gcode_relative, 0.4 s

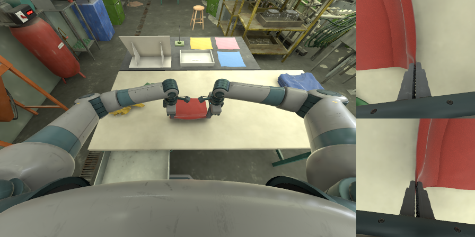R 547 -199 909, 7 0 -100, 100 1 7, 4. L 547 35 910, 7 0 -100, -100 -1 -7, 3. Base. Head 0 58. Camera 126 -1 1558, 53 0 -85, 0 -100 0

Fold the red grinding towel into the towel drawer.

T1 G91 G1 X-10.1 Y5.3 Z56.7 A0.1 B0.7 C0.0 S0.0
T2 G91 G1 X-9.0 Y5.1 Z55.8 A-0.1 B1.0 C0.0 S1.3
